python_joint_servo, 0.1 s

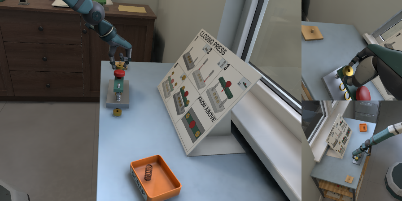R joints 2 35 95 13 0, 695 -4 99, 0 0 -100, 100 -3 0, 20, tips 14 21 124, 17 68 125, 7 44 71. Torso joints 485. Camera 287 -837 502, 49 71 -51, 85 -51 10
arm.servo_j([0.030, 0.610, 1.654, 0.233, 0.000])
arm.gripper.move(0.020)
arm.move_thumb(0.014, 0.021, 0.124)
arm.move_index(0.017, 0.068, 0.125)
arm.move_middle(0.007, 0.044, 0.071)
torso.move(0.485)

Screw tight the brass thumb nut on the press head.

arm.gripper.move(0.013)
arm.move_thumb(-0.002, 0.027, 0.124)
arm.move_index(0.032, 0.062, 0.125)
arm.move_middle(0.007, 0.044, 0.070)
